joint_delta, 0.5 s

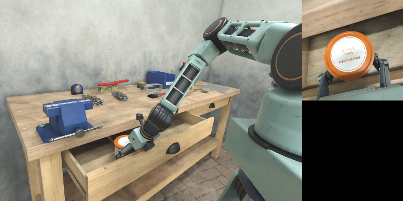R joints 87 76 39 124 22 -48 -60, 366 -347 758, 39 -38 -84, -70 -71 0, 101. Torso joints 431. Camera 299 264 1195, -1 -96 -29, -100 -1 9

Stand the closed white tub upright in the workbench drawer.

R505514501494492494494490 T501
